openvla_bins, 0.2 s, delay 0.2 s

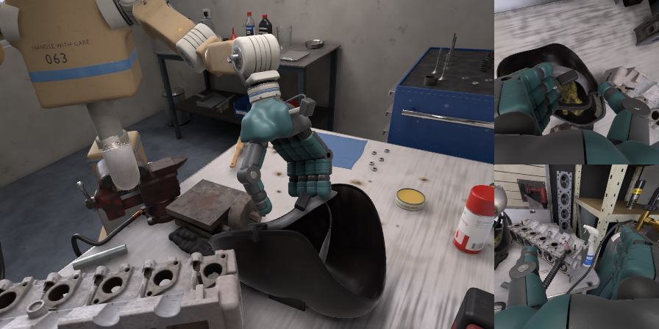R -725 56 635, 63 48 -61, -78 33 -53, 156, tips 0 -96 181, 43 93 184, 14 93 184, -14 93 184, -43 93 184. L 76 55 611, 23 97 6, -81 23 -54, 86, tips 0 58 180, 43 -54 184, 14 -54 184, -14 -54 184, -43 -54 184. Camera 673, -9 -84 -53

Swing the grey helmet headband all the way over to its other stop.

128 128 128 128 128 128 255 128 128 128 128 128 128 128 128 128 128 128 128 128 128 128 128 128 128 128 128 128 142 128 128 128 128 128 128 128 128 128 128 128 128 128 128 128
